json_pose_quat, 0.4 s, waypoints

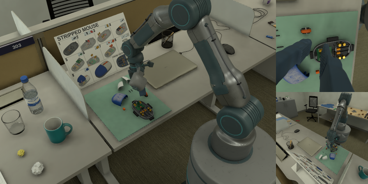R 497 90 72, -22 -3 -98, -91 36 19, 24. Base. Camera -283 645 981, 60 -41 -69, -58 -81 -3
{"arm": {"position": [0.497, 0.090, 0.072], "rotation": [0.099, 0.562, -0.819, -0.051], "gripper": 0.024}, "base": [0.000, 0.000, 0.000]}

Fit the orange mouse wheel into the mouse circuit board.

{"arm": {"position": [0.502, 0.078, 0.075], "rotation": [0.230, 0.339, -0.910, -0.069]}}
